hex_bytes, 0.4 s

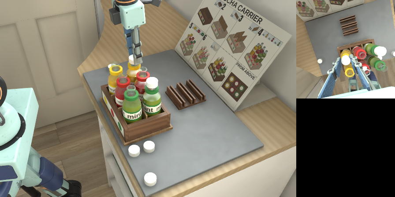R -40 536 779, 9 100 4, 43 0 -90, 32. Base. Camera 738, 0 68 73, 100 0 0

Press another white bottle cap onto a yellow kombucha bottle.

8018027CF800800800B14800800800
